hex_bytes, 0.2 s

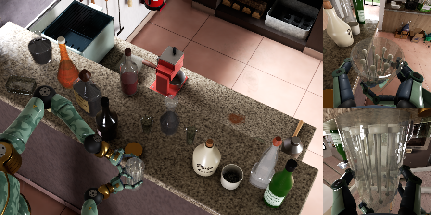R -49 1521 777, 83 5 55, -55 0 83, 61, tips 0 -38 97, 0 35 97. L -50 1474 776, 85 41 -34, -37 0 -93, 60, tips 0 36 96, 0 -35 97. Camera 1630, 3 81 58, 100 -3 0

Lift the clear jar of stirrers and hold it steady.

8008008008008008007458008AA7A880076A757800800800800800800756800800800800800800
